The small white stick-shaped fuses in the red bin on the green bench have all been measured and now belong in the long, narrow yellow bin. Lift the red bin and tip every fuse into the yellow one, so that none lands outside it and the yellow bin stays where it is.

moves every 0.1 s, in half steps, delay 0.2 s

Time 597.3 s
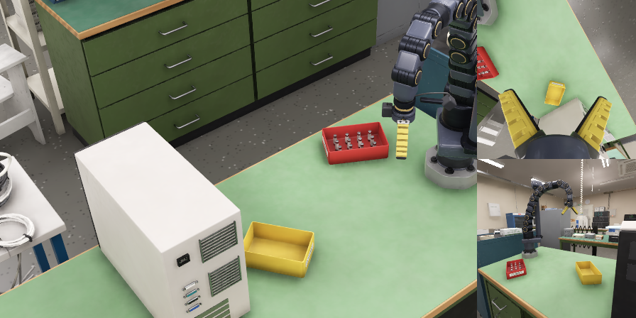C539 R567758573500600500483501401088e594697612

hold
R492500507
R483504518501498497492
R467508539504496492500
R450514559506494487491
R441522577508492485500
R440530592509490484490
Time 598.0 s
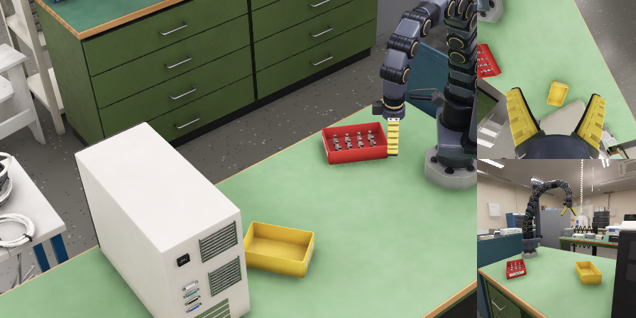C539 R560760582506600503486504401073e587698616

R444538597509490482500
R449544599509490482490
R458550601509490482500
R464554601509490482489
R471558601507492483500
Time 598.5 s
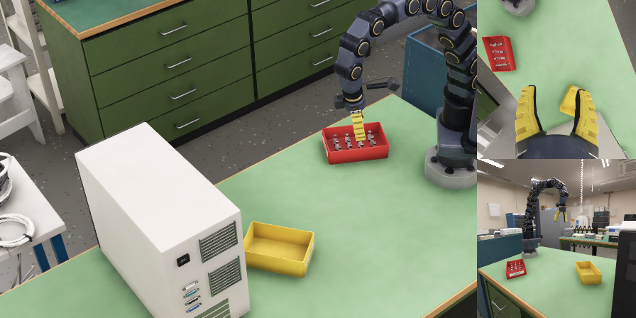C539 R546771609522597512497513401056e571703629

R479560596506492485490
R488566595507492483500
R492572596507492483489
R497576592505492484500
R504580587505492484490
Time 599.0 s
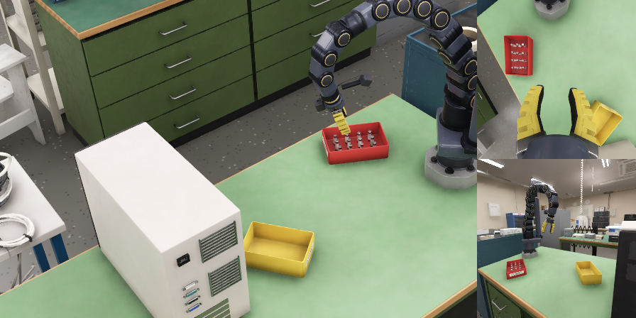C539 R541789636536591519508518402031e558714642

R509582583505492484500e462560544
R512586580506492485489
R515586577506492485500
R521588575505494484500
R521582563504494486500
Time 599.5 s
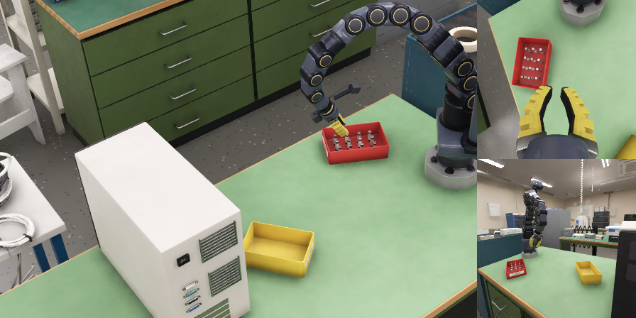C539 R543810657547584526517520404015e549727652

R519568551503494491500
R514552535502496493500
R510534522501498496500
R506518513501500497500
R502506506
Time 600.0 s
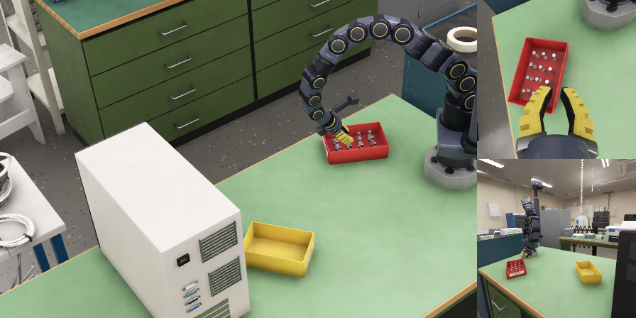C539 R549829672555578530524520405014e540746660

hold
hold
R500502500
R506510498
R512520498
R519538500500498500500
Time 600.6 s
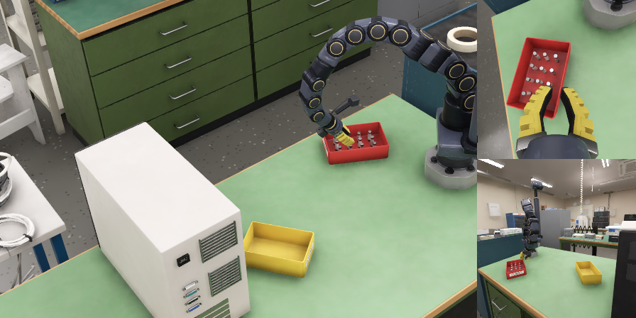C539 R549831672556577530524520405014e540747660

R525552500
R528554501
R524550502
R520538502
R513530500
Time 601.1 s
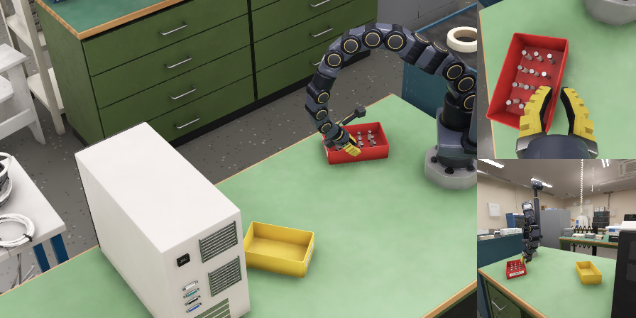C539 R555841672556577531525520405014e538755660

R509520501
R507510502
R504504501
hold
hold
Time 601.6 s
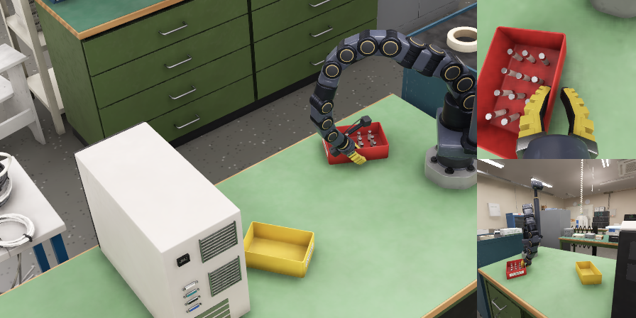C539 R559849673555577531525520405014e537761659

R499500498500500500485
hold
R500500500
hold
hold
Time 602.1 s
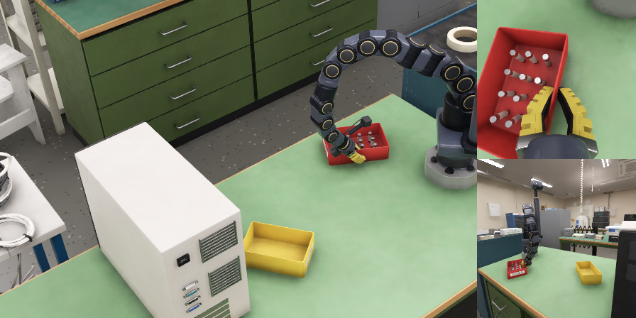C539 R558849672555577531525520405001e537761659

hold
R501492502500502500500
R498476501502502499500
R483448493
R462426481503496501500
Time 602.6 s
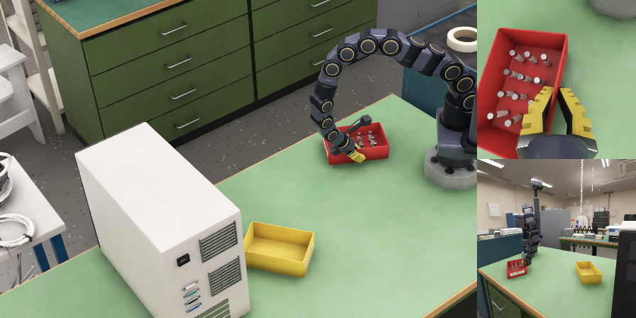C539 R558847673556577530524520405000e537761660

R436428467503488501500
R421442453502482499500
R414458438500480500500
R415472429500480500500
R418484420499478503500
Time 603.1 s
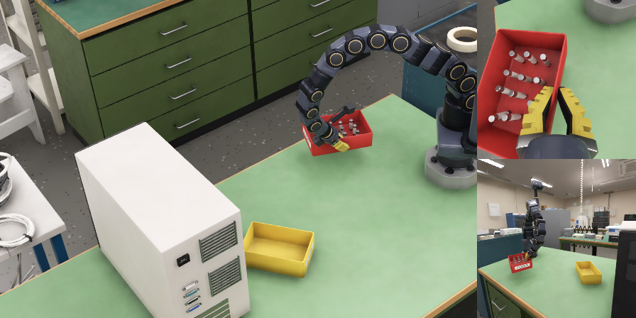C539 R540829662552577537535521409000e537748647

R422490412496478508500
R433488408493478511500
R438482405490480514500
R445480400487480517500
R451478398484480520500
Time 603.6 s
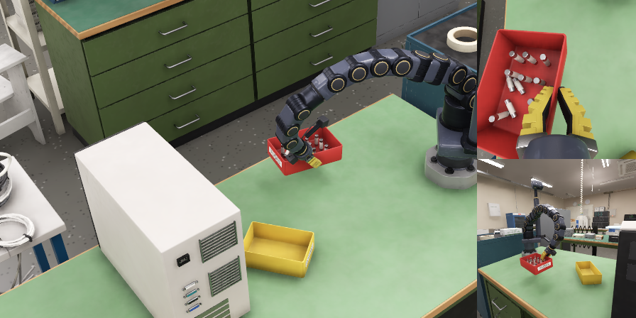C539 R520825638538582542551520416000e535751625

R457474396482480521500
R464474394479480520500
R472474391479482520500
R477474394479484520500
R483474394477482518500
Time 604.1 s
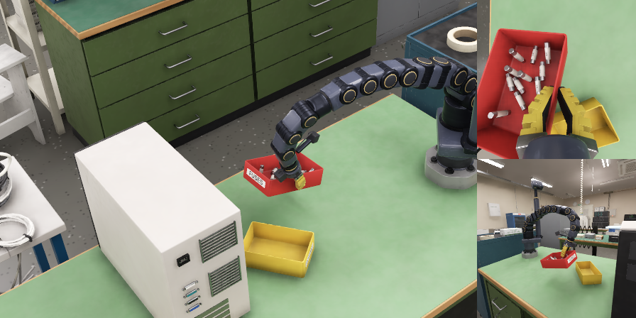C539 R508819609515594531563516424000e540748611

R490478402479484518500
R493482418482488515500
R496484432483490512500e521496474
R499488454488492508500
R501494472494496506500
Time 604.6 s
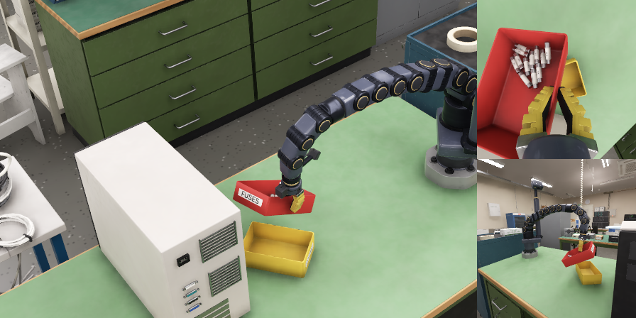C539 R505813584497599513571511430000e545747601

R501496489
hold
hold
R500500500
R499500498501498502500
R499496490496496506500
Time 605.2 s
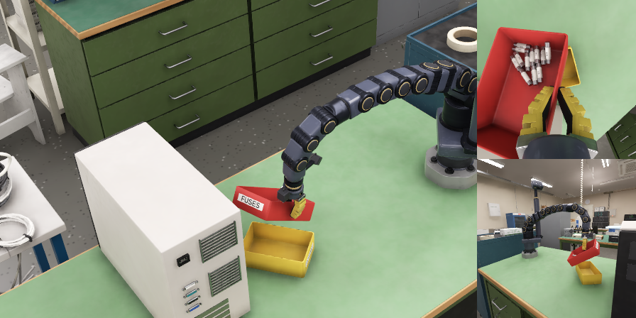C539 R505812580494599510572511431000e546746600

R495492479489492512500
R490488463480486522500
R491492454474484528500
R493498454472484535500
R496502457473484539500
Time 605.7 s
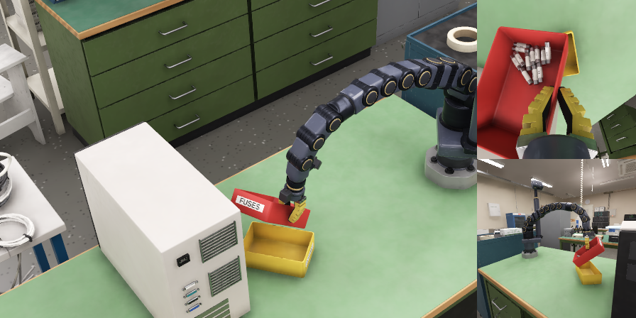C539 R504811574482598497576512436000e549743601

R499508465472486537500
R499506471472488535500
R501506483472488529500
R504508492474488522500
R504506499474490517500
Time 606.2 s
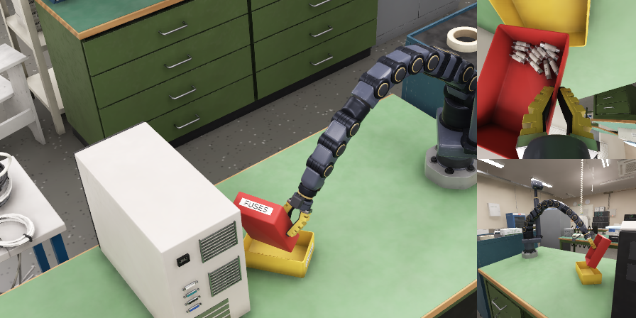C539 R503813564452580464579522442000e555740604

R502502506475490515500
R506502511477490512500
R507502515479490511500
R508506518479494511500
R506504519479496511500
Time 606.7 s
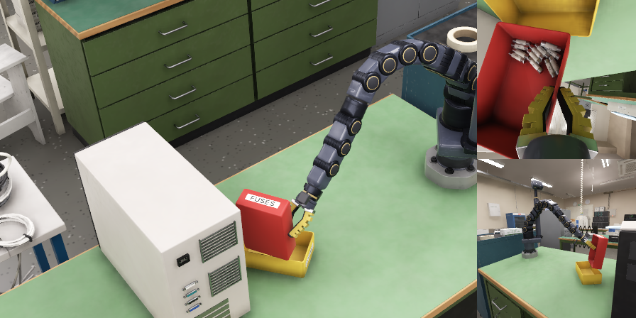C539 R504814565447564444581519445000e553744615

R506502519478496510500
R508502518477498508500
R506500517476498510500
R506500517476498510500
R506502519475496508500
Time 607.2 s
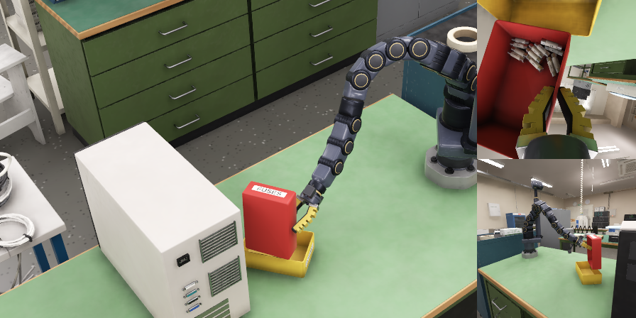C539 R507814570443543429581515444000e549753630

R506502517475494508500
R506502517475492508500
R506504519475490506500
R506506519475488506500
R506504517477486508500
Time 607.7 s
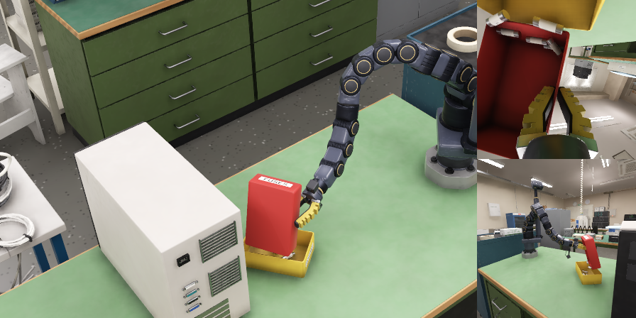C539 R508815575446520418584507446000e545762638

R505504515483490506500
R505506509489492504500
R501502504
R501500502499500503500
hold
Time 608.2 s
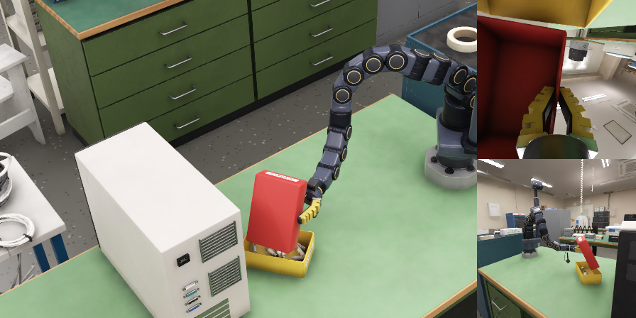C539 R510816578452506412588503453000e541769641

R498500501498500501500
hold
R500498500
hold
hold
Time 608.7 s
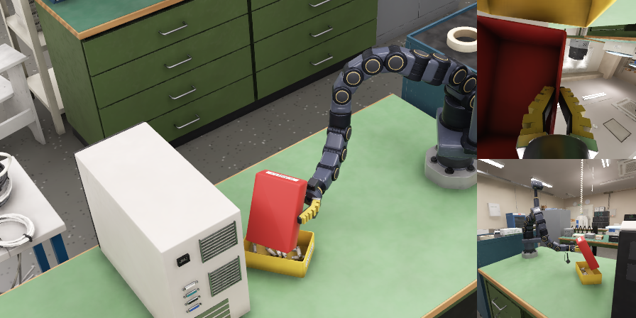C539 R510816578452504412588503452000e541770642

R499498515508506497500
R499496534515516495500
R497492560525526492500
R498490583535532486500
R505486597542534480500
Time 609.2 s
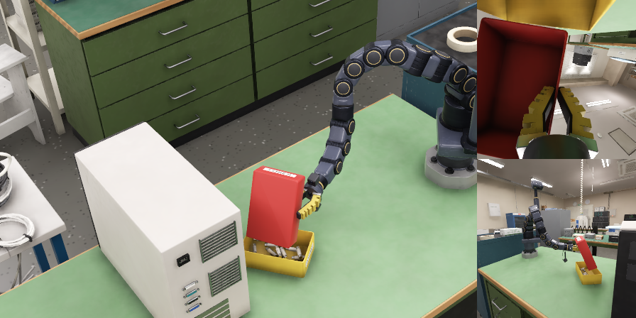C539 R509815586443516420582505443000e544764649

R512484604545532476500
R517484608547532470500
R522488609547530465500
R525490612546528461500
R531490610540528457500
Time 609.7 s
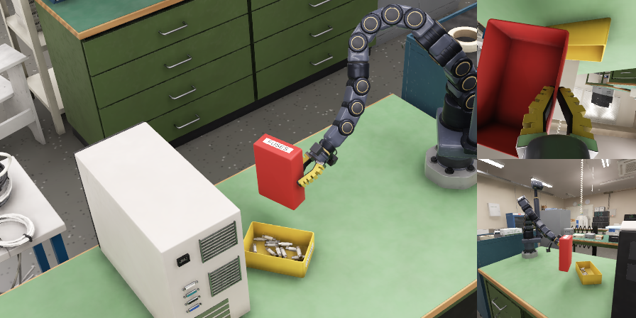C539 R514812614434560455564515425000e556739660

R535488604534524451500
R540490600530522446500
R543496595528522444500
R549508589528524444500
R553520581531526447500
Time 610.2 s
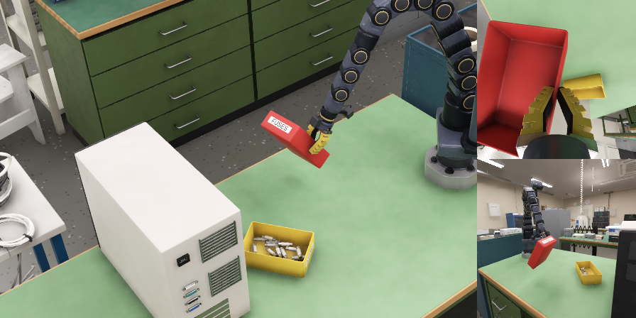C539 R523810640462592488555512417000e564721652

R560536577534528451500
R564552571537530452500
R567564566535530452500
R568578559530530452500
R568586551525530456500
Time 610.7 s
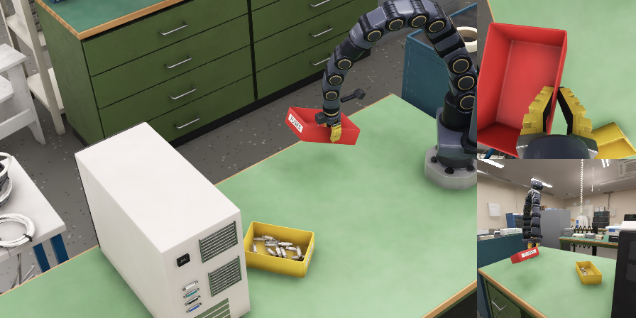C539 R542821663516596522536515408000e555730642

R564586540519526468500
R561580530512522479500
R542568518505512490500
R518550504501502497500
R504532501503498501500
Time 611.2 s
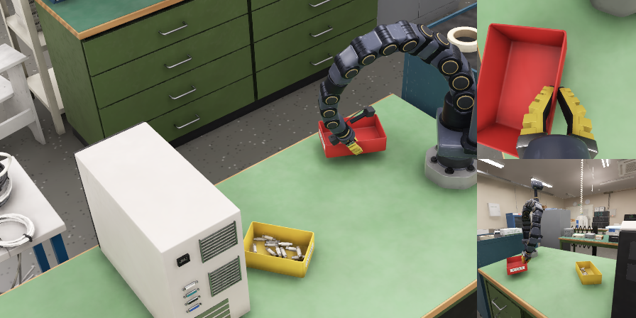C539 R557842673546584529521521404000e544751645

R500520500503496501500
R499510498
hold
hold
R500502500500500500519
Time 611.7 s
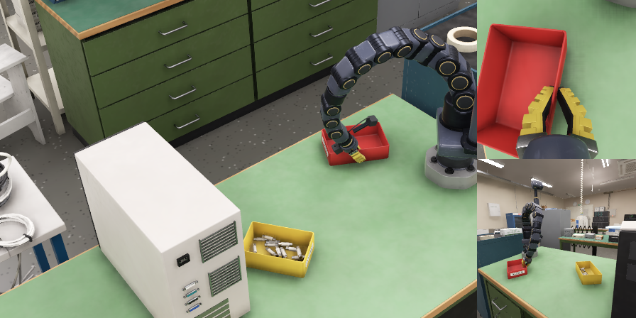C539 R559848673546583530523522405000e543759645

hold
hold
hold
R499498498
R496490499
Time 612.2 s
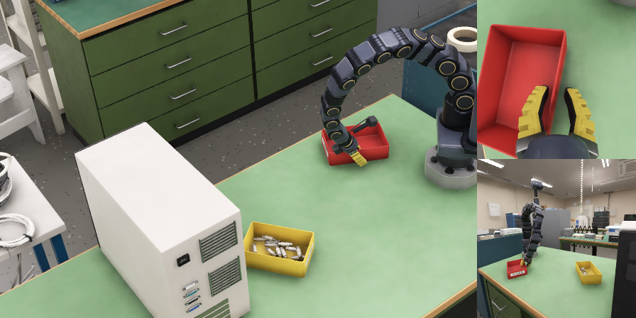C539 R559849673546583530522522405027e543760645

R489476499
R485456499
R480438498
R482422498
R485416499500500500540
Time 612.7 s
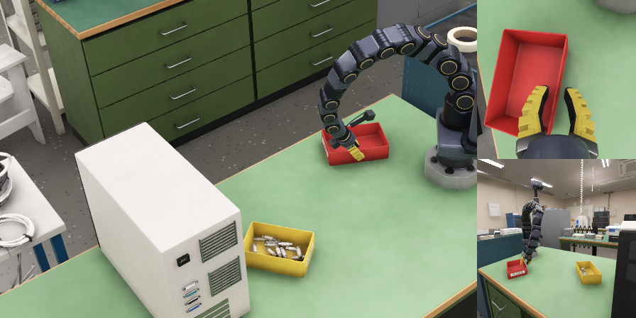C539 R555839673546584530522522405026e544751645

R491422499499500498540
R496434499499500498540
R498454501500500500521
R498474501
R498488501
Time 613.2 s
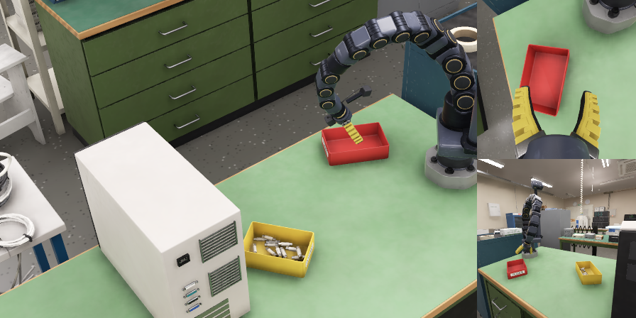C539 R553821672546584530523522405070e550737644

hold
hold
hold
hold
hold
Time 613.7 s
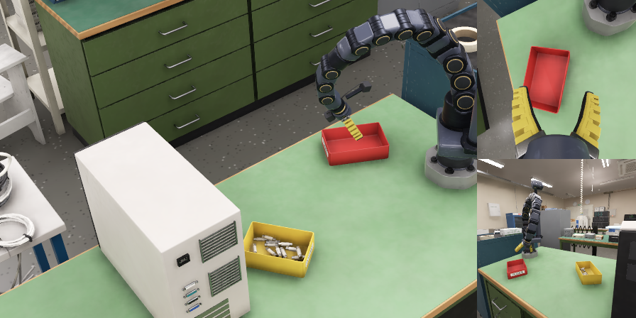C539 R553819672546584530523522405071e551734644

hold
hold
hold
hold
hold
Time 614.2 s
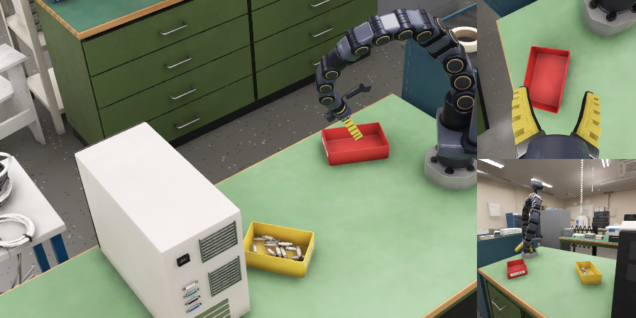C539 R553819672546584530523522405071e551734644

done
